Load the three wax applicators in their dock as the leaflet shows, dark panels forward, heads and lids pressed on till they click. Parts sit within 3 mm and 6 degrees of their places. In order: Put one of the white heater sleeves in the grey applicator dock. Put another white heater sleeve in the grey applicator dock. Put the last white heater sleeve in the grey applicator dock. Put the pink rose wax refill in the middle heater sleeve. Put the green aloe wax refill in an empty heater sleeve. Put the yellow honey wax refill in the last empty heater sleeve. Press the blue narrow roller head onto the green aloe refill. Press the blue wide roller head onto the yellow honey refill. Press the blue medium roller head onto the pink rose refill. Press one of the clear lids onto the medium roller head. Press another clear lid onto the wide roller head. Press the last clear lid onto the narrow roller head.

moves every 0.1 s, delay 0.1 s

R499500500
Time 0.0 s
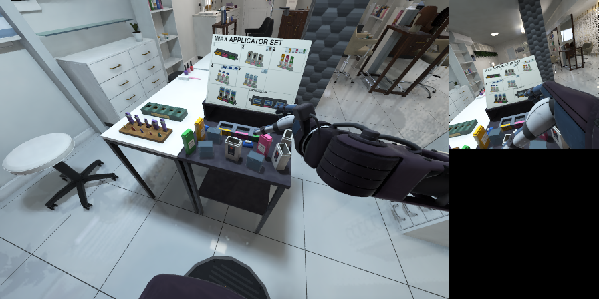C547 R526556324438550560563487576081t513490603i518589604m503590605r489590602l476588586e601546260 E525547

hold
Ri501500500r500491501l500498501
Rm501500500r500464495l502480506
Ri502500500m502500500r502447472l505455497
Rr502458456l506449473
Rr502482464l503470461
Rl501491470
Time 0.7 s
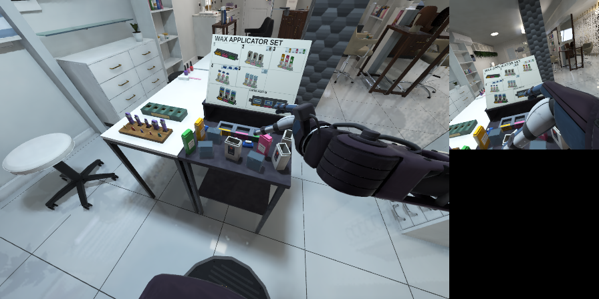C547 R526556324438550560563487576081t513490603i520589604m505590605r491536575l481541581e601546260 E525547

Rl500500489
Rr500501496l501500496
R498498500
R498495500r500500498e500495500
R499491500e500491500
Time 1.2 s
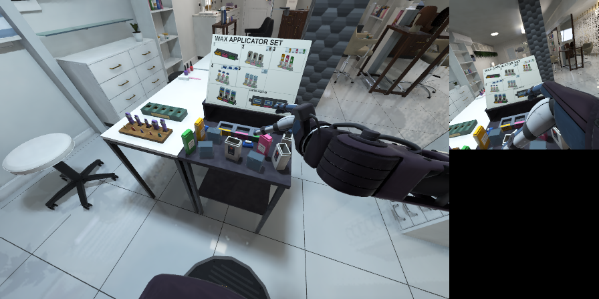C547 R525556324438550560563487576081t513489603i520589604m505590605r492534556l482532551e601546260 E525547

R499486499e501486499
R499482499e501482499
R499478499e500478500
R499473500e500475500
R498470500e500472500
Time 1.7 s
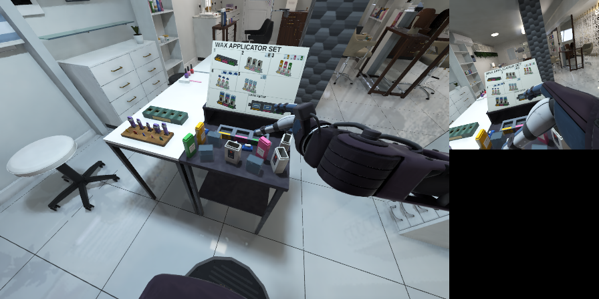C547 R526556324438550560563487576081t513489603i520589604m505590605r492533556l482532551e601545260 E525547

R498469500e500472500
R499473500e500474500
R499475500e500475499
R499479500e501478499
R498478500e500479500
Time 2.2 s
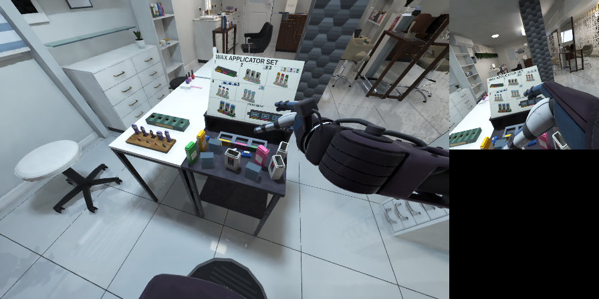C547 R526554324438550560563487576081t513489603i520589604m505590605r492533556l482532551e601544260 E525547

R498481500e500481500
R499482500e500482500
R499480499e501480500
R499476499e500477500
R498475500e500475500
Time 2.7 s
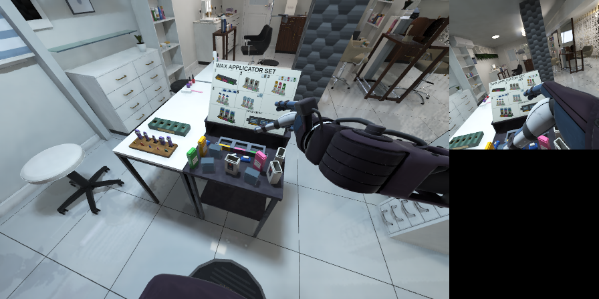C547 R526554324438550560563487576081t513489603i520589604m505590605r492533556l482532551e601545260 E525547

R498476500e500476500
R498477500e500477500
R499477500e501477499
R499477500e500477499
R499479500e501479499
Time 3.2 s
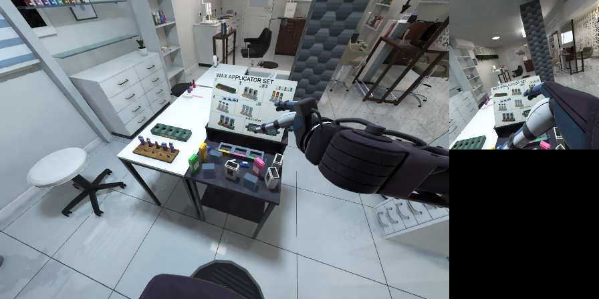C547 R525554324438550560563487576081t513489603i520589604m505590605r492533556l482532551e601545260 E525547

R498479499e500480500
R498479499e500480500
R498481500e500481500
R499481500e500481500
R499479500e501479500
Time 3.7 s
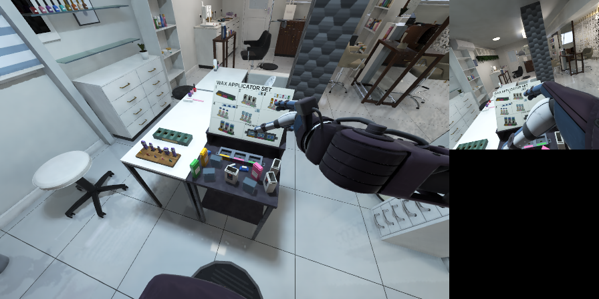C547 R525554324438550560563487576081t513489603i520589604m505590605r492533556l482532551e601544260 E525547

R499476499e501477500
R498475500e500475500
R498476500e500476500
R498477500e500477500
R499480500e501479499
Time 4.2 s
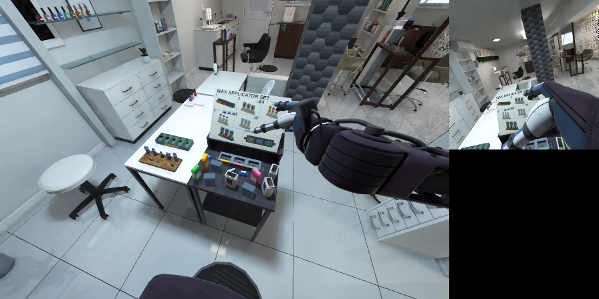C547 R525554324438550560563487576081t513489603i520589604m505590605r492533556l482532551e601544260 E525547

R499484500e501482500
R499489500e500488500
R498493499e500493500
hold
hold
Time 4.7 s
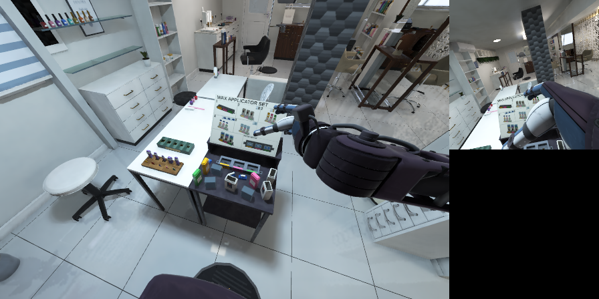C547 R525556324438550560563487576081t513489603i520589604m505590605r492533556l482532551e601547260 E525547

R499499500
hold
hold
B502502501
B506508506
B512518512
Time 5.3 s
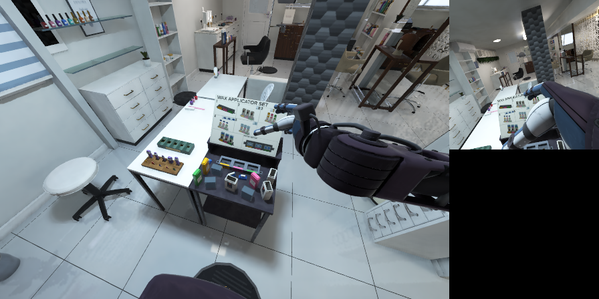C547 R525556324438550560563487576081t513489603i520589604m505590605r492533556l482532551e601546260 E525547

B519528518
B526537524
B531545529
B534552533
B536556536
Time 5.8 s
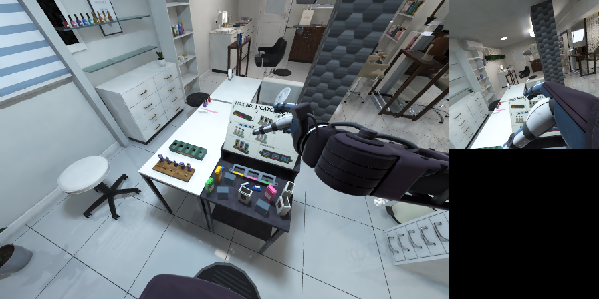C547 R525556325438550560563487576081t513489603i520589604m505590605r492533556l482532551e600546261 E525547

B538557537
B539558538
B538557537
B536555536
B533550532
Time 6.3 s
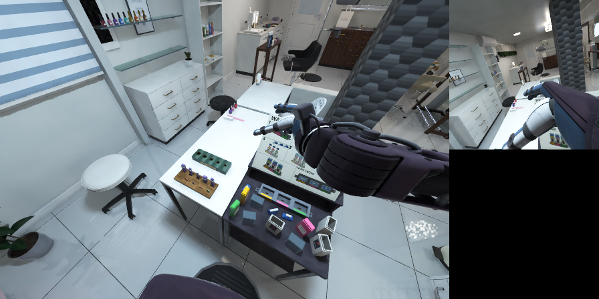C547 R525556324438550560563487576081t513489603i520589604m505590605r492533556l482532551e601546259 E525547

B529543528
B524535523
B518526517
B511516511
hold
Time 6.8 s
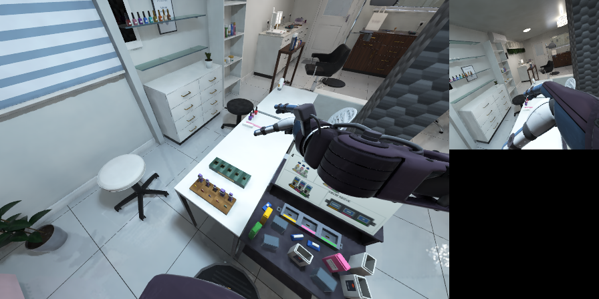C547 R526556324438551560563487576081t513489603i520589604m505590605r492533556l482532551e602546257 E525547

hold
hold
hold
hold
hold
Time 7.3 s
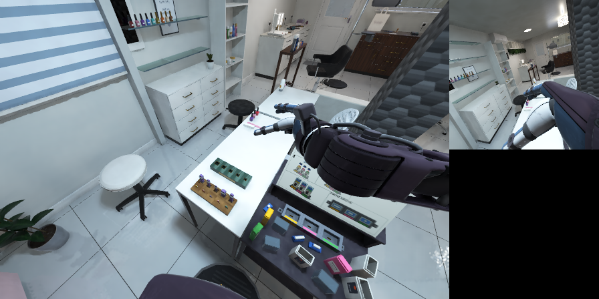C547 R526556324438550560563487576081t513489603i520589604m505590605r492533556l482532551e601546260 E525547

hold
hold
hold
E492502
E470506
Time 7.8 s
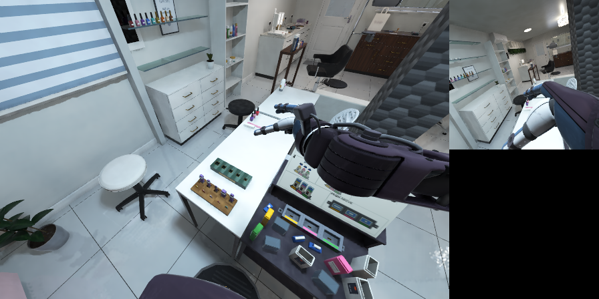C547 R525556324438550560563487577081t513489603i520589604m505590605r492533556l482532551e601546260 E525547

E438512
E403519
E374525
E353530
E345532
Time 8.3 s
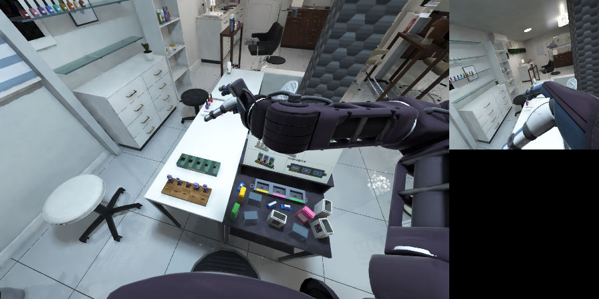C551 R487554328419550531528487595081t513489603i520589604m505590605r492533556l482532551e581545298 E502552

E349531
E365527
E393521
E428514
hold
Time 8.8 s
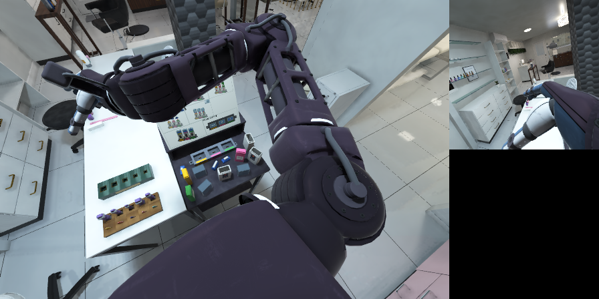C560 R426552299419550471459487590081t513489603i520589604m505590605r492533556l482532551e517542338 E461560

hold
hold
hold
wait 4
R499501499
R497503500498499500500
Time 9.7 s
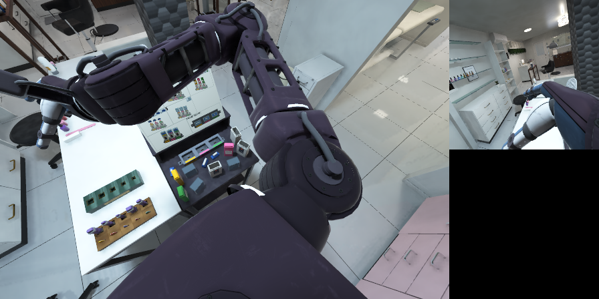C561 R420551292422550463451487586081t513489603i520589604m505590605r492533556l482532551e507542339 E456561

R496506501497498500500e503514502
R495508502496498501500e501522501
R494510504495498501500e503526502
R492513506494497501500e505530501
R492517508494497501500e507535500
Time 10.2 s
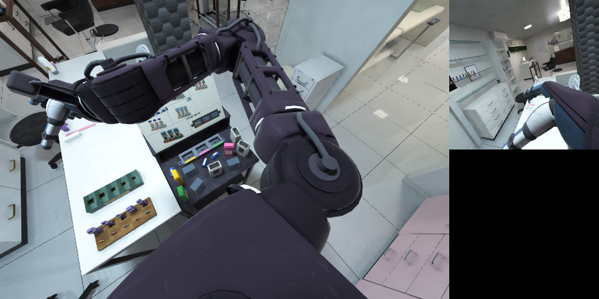C561 R418554293422548459449491586081t513489603i520589604m505590605r492533556l482532551e508549340 E456561

R493520510494498502500e511539500
R494523514493499503500e514543497
R495528517493500503500e516545494
R496533521493501502500e519547491
R499538523494501502500e523547488
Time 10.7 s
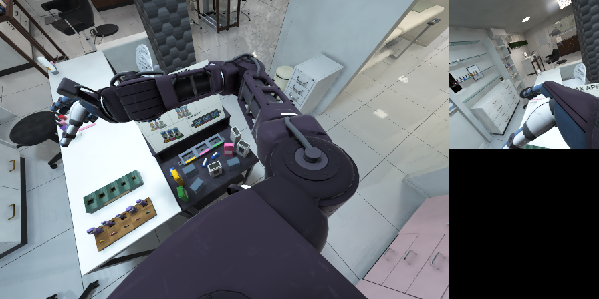C561 R415566300422539451447500584081t513489603i520589604m505590605r492533556l482532551e515572338 E456561

R503544525495502501500e527547484
R508550527497504501500e531546481
R514555528498505500500e534543477
R519559527499506499500e537539475
R526564526500506497500e540534472
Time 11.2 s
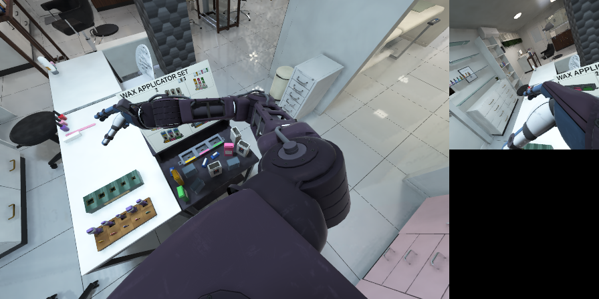C561 R417586312420535452450505586081t513489603i520589604m505590605r492533556l482532551e526590331 E456561

R532567524502506496500e541529470
R538568521503506494500e542523469
R543569517505505493500e542518468
R548568512505504492500e541513468
R552564508506503491500e540508470
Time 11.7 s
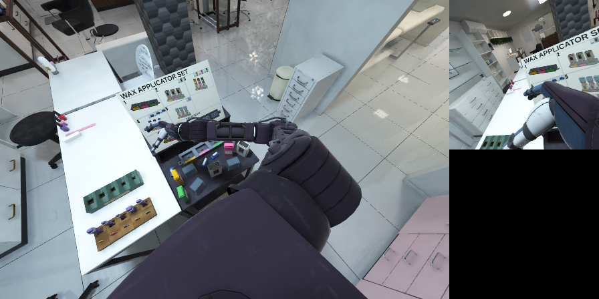C561 R434620325419543461459505591081t513489603i520589604m505590605r492533556l482532551e546603317 E456561

R554559504506503490500e538503471
R555554501506502490500e535499473
R555549498506500489500e533496475
R554544496506499489500e530494478
R550538494506499490500e526492481
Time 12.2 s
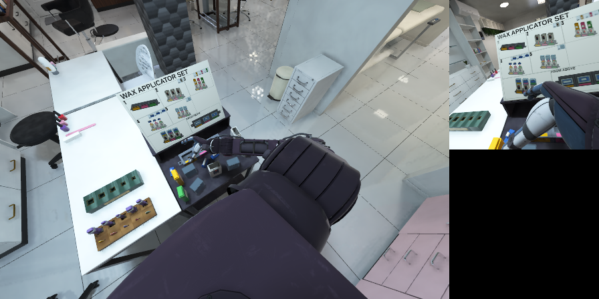C561 R461648327426559468462502592081t513489603i520589604m505590605r492533556l482532551e564604303 E456561

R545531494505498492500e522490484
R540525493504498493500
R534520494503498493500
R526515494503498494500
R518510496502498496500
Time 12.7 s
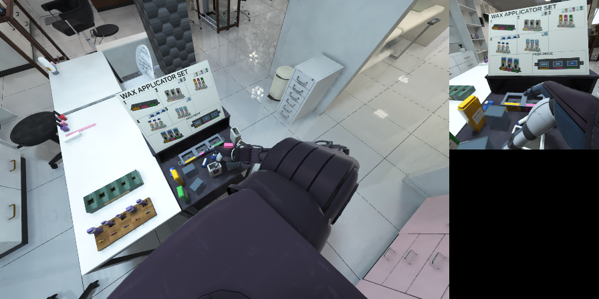C561 R483664325436571471459500591081t513489603i520589604m505590605r492533556l482532551e575600295 E456561

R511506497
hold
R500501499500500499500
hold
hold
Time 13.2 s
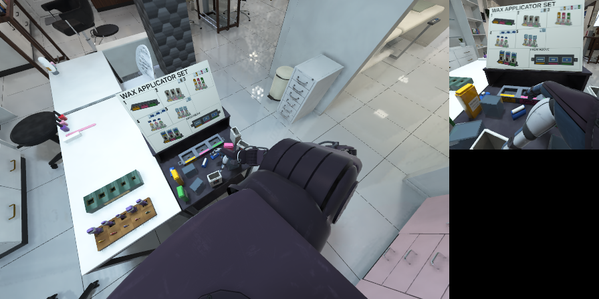C561 R489667323439574472458500591081t513489603i520589604m505590605r492533556l482532551e577599294 E456561

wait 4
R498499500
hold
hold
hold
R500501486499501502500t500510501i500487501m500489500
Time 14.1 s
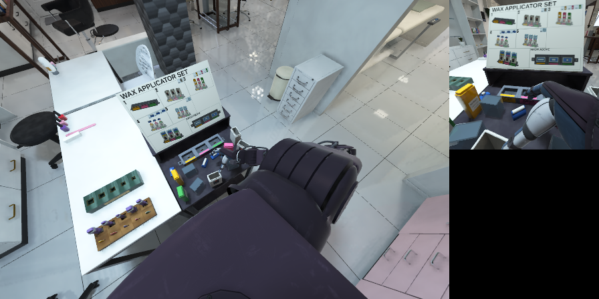C561 R488667323439574472458500591081t513489603i520589604m505590605r492533556l482532551e577599294 E456561

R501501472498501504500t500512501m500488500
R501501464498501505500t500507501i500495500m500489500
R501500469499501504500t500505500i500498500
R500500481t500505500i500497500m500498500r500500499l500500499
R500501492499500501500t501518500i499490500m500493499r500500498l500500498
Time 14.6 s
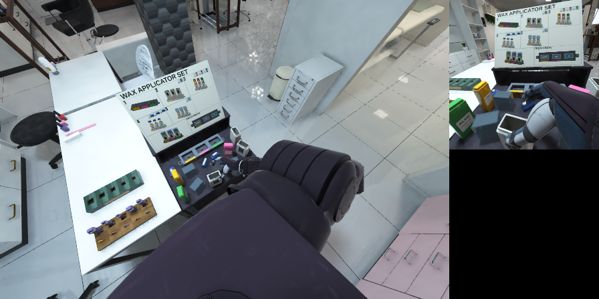C560 R489667311435570471459500591062t513502605i520576605m505576605r492533556l482532550e579602281 E456561

Rt500506500i500497500m500496499r500500499l500500499
Rt500496500i500502500m500501500r500500501l500500501
Rl500500501
hold
R498503500t500503500i500499500m500498500
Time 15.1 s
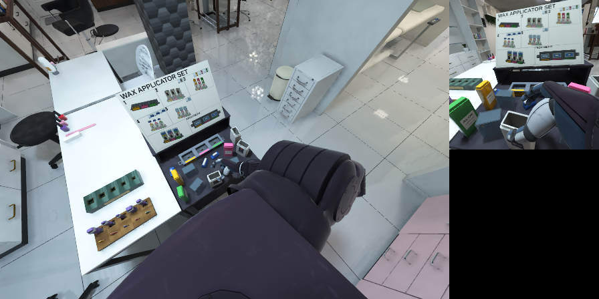C561 R489667310434569470459500591058t513504605i520575606m505575605r492533556l482532550e579602281 E456561

R498513500t500514499i500493500m500492499r500501498l500501499
R498522499t500503500i500499500m500498500r500501500l501500500
R499524499t500497500i500501500
R499519499m500503501r500500501l500500501
R499511500
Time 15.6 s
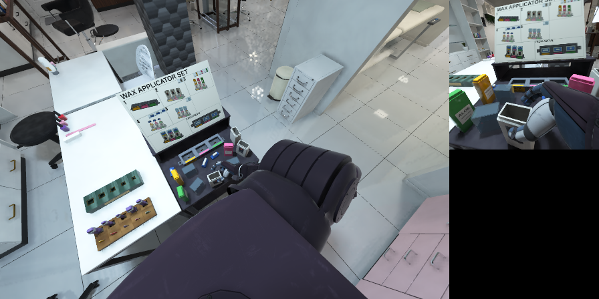C561 R489675310434569470459500591052t513508605i520573606m505572605r492534556l483533550e576605280 E456561

Rm500501500
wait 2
Rt500503500i500496500m500495500
hold
Rt500503500i500496500m500495500
Rt500503500i500496500m500495500
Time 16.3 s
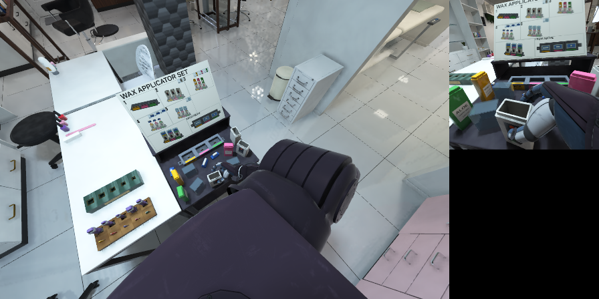C561 R489677310434569470459500591049t513508605i520570606m505569605r492534556l482533551e575607280 E456561

Rt500503500i500496500m500495500
Rt500504500i500495500m500495500
Rt500504500i500495500m500495500
Rt500504500i500494500m500495500
Rt500504500i500494500m500497500
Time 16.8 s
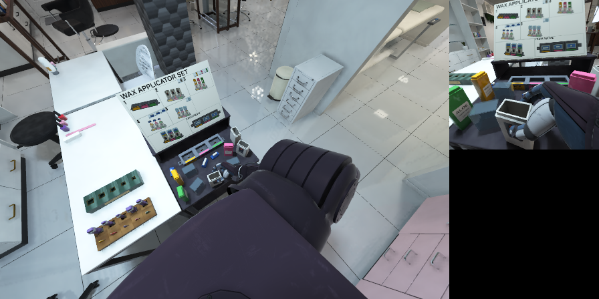C561 R489677310434569470459500591037t513513605i520563606m505562606r492534556l482533551e575607280 E456561

R499500499t500500499i500494500m500500499
Rt500505499i500498499m500498499r500500499l500500499
Rt500510499i500497499m500496499r500500497l500500498
R499495500l501500498
R499482500m500496499l501500498
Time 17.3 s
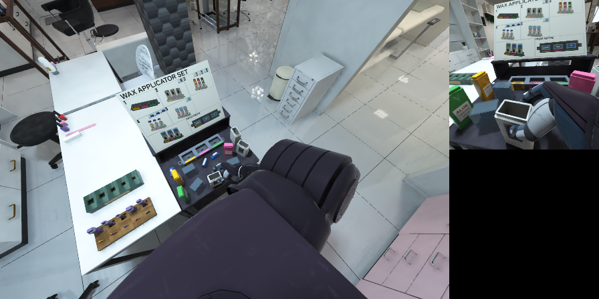C561 R489677310434569470459500591035t513514605i520560605m505561605r492534554l482533549e575606280 E456561

R497468502t501508499r500500498l501500498
R493455506i499496499m500495499r500500498
R483453514500498500500r500500498l500500498
R468462527500496500500
R456477538500494501500m500496499r500500498l500500498
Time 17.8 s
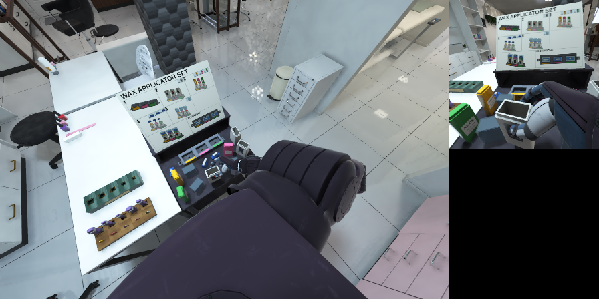C560 R486661313435570470458500591034t512514605i520560605m505560605r492534551l482533547e580600285 E456561

R449489545500494501500
R448496547500494500500
R447498548500494499500
R451503545500494499500
R458514539501495500500t502509499r500501499l500501499
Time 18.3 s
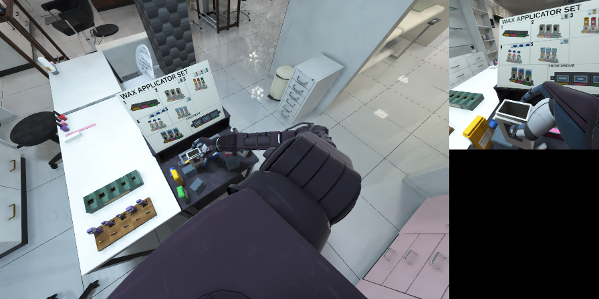C561 R463655333438569463450501586034t513513605i519560605m505560605r492534549l482533545e561598313 E456561

R468524530501496500500
R482527517
R492523507
R499514500
R500504500501500500500
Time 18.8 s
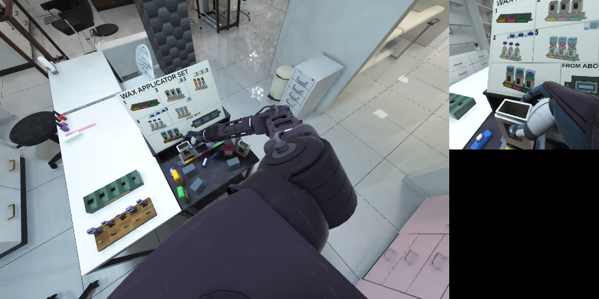C561 R450665345440569460445500583034t513513605i519560605m505560605r492535548l482534544e540595325 E456561

hold
hold
hold
hold
R500499498
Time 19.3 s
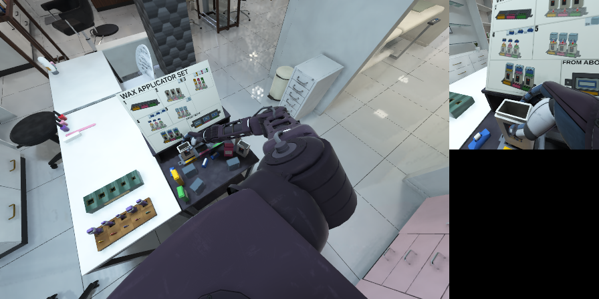C561 R450666346440569460445500583034t514513605i519560605m505560605r492535548l482534544e538596325 E456561

R500499497
Rt500509499r499501500l500501500
hold
hold
R499500500500499501500
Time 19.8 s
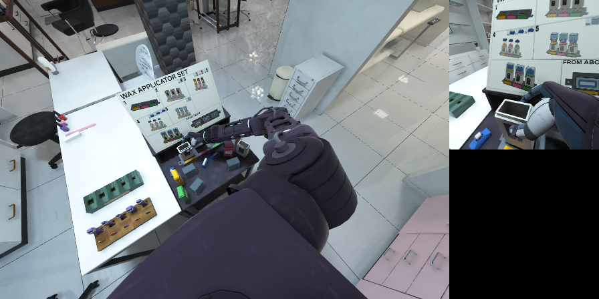C561 R450666345440569460445500583034t513514605i519560605m505560605r491535548l482535544e539596325 E456561

hold
R499501500499499501500
R500503499
R500504499
R500506498
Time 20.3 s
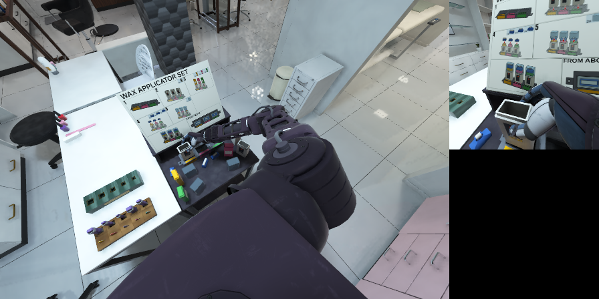C561 R450667345440568459444500583034t513514605i519560605m505560605r491535548l482535544e537595326 E456561

R500508499
R499509499
R499510499
R500510499
R500509499
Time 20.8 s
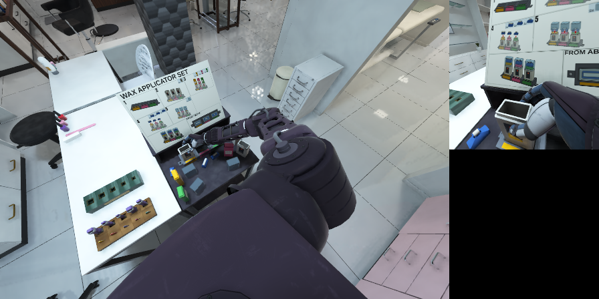C561 R450672345440568459444500583034t513514605i519560605m505560605r491535548l482535544e533598325 E456561

R500506499
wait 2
Rt500506499i500498500
Rt500502500i500499500m500499500
Rt500499500i500501500m500501500
R500498499t500497500i500503500m500503500
R500492499t500495500i500505500m500505500
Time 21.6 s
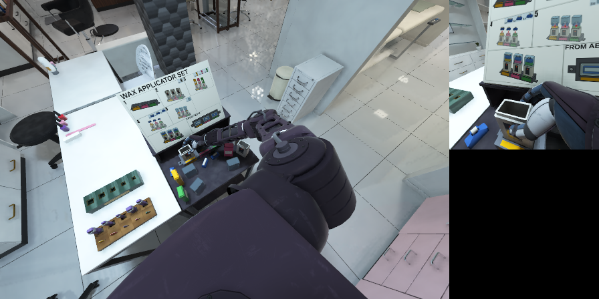C561 R450674346440568459444500583036t514513605i520561606m506561605r491535548l482535544e532598324 E456561

R499484499t500494500i500508500m500509500r500499502l500500501
R500477499t499498500i500506500m500506500r500499504l500498504
R500474499l500499503
R500482499r500500503l500500502
Rt500501500l500500501
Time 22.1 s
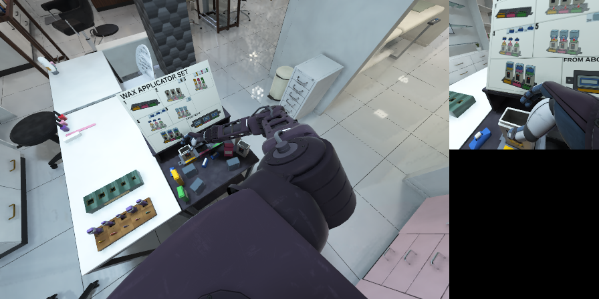C561 R450666345440568459444500583049t513508605i520569606m506569605r491534552l481534547e537595326 E456561

Rr500500502l500500501
hold
Rl501500501
R507499499500503500500t500494500i500506500m500506500r500500501
R519499499500509500500
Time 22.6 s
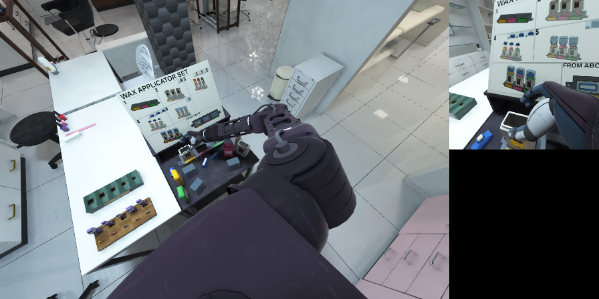C561 R450664345440568459444500583048t513509605i520570606m506569605r491534554l481534548e538594326 E456561

R533500499500514501500r500499501l500500501
R543500500500518501500e548527454
R547500501500521501500l500499501e545524449
R553499502500525501500
R561500503500528501500
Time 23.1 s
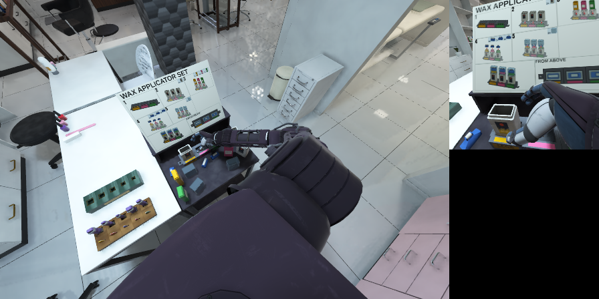C561 R465664346431568473464500593060t513503605i520575606m506575605r491534556l482533550e556604310 E456561

R569500503500531501500
R570500502500532501500
R570501502500533501500
R569501503501532501500
R566502503501531501500
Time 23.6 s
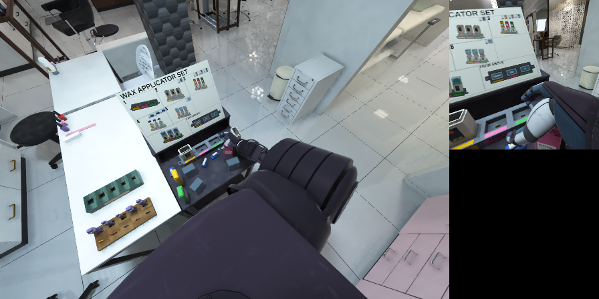C561 R497663349426567509513500599060t513503605i520575606m506575605r491533556l482533550e569612276 E456561

R562503502501530501500
R550507501500525501500
R535510500500518501500
R518509501500510501500
hold
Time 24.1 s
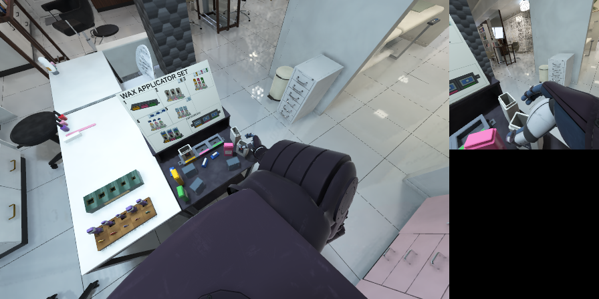C560 R525665352436566540554500584060t513503605i520575606m506575605r491533556l482533550e563617254 E456561

hold
hold
hold
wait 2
R498500501
hold
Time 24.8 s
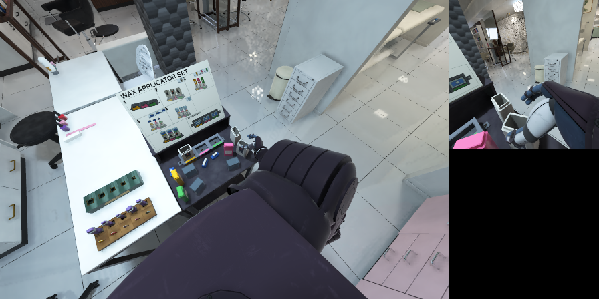C561 R527666352437565543557501582060t513503605i520575606m506575605r491533556l482533550e561618253 E456561

hold
hold
R499510500t500504500i500496500m500495500
R498520500
R498525499i500496500m500495500
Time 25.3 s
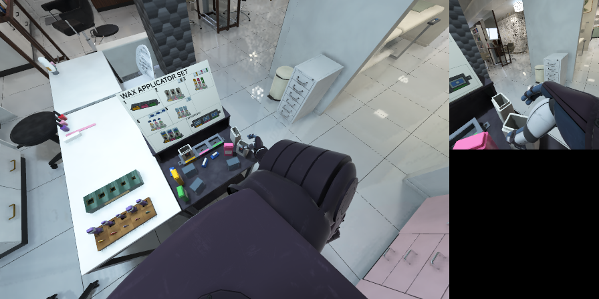C560 R527668352437565543557501582058t513504605i520575606m506574605r491533556l482533550e560618253 E456561

R499522499t500503500i500496500m500495500
R499514499t500503500i500496500m500495500
Rt500503500i500495500m500495500
Rt500503500i500495500m500495500
Rt500504500i500495500m500495500
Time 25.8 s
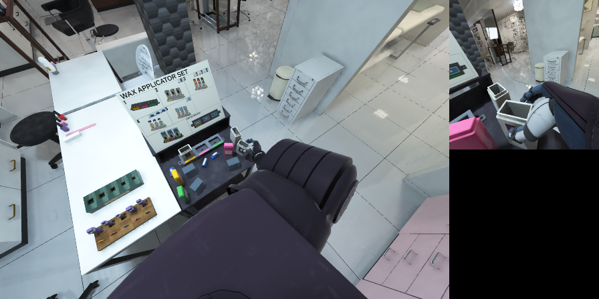C561 R526676352437565543557501582044t513509605i520567606m506565605r491533556l482533550e556620255 E456561

Rt500504500i500495500m500495500
Rt500504500i500495500m500495500
Rt500505500i500494500m500499500
Rt500500499i500494500
Rt500503499i500498499m500497499
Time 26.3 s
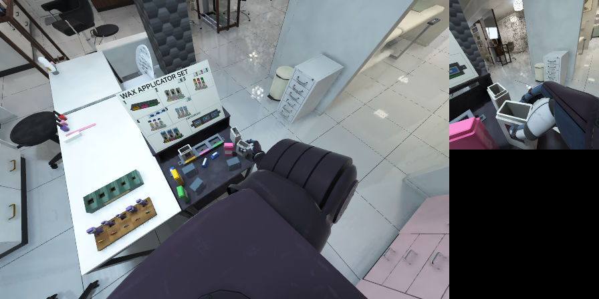C561 R526676352437565543557501582036t513512605i520560606m506560606r491533556l482533550e556620255 E456561

Rt500509499i500497499m500495499r500501498l501500498
Rt501510499r500500497
R499497500t501510499i499497499
R499485500i499496499m499495498r500500498l501500498
R499470500r500500498e516491496
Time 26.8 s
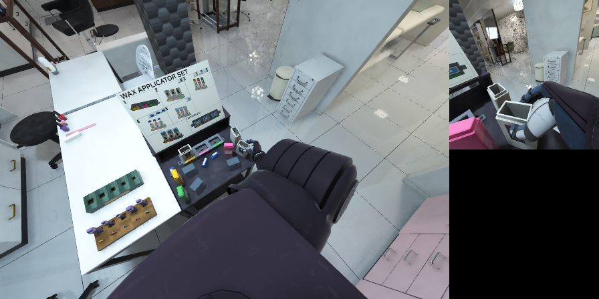C561 R526676352437565543557501582034t513513604i520560605m506560606r491534553l482533548e556620255 E456561

R499454500r500500498l500500498e524486495
R499444500e527484496
R499439500m500496499r500500498l500501498e528483499
R495440501501497500500e528482505
R481447503501489500500e532479521
